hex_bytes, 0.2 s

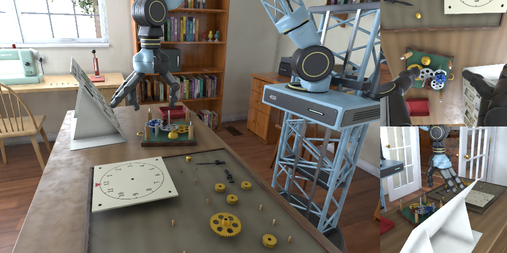R -120 236 778, 0 100 0, -97 -1 -25, 96, tips 0 -66 176, 30 125 157, 0 53 178, -30 125 157. Base. Camera 396, 1 38 93, 100 -2 0

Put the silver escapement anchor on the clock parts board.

6CE7B492E7F9805AD77C48008468008008008008007A87A5800800800800800800
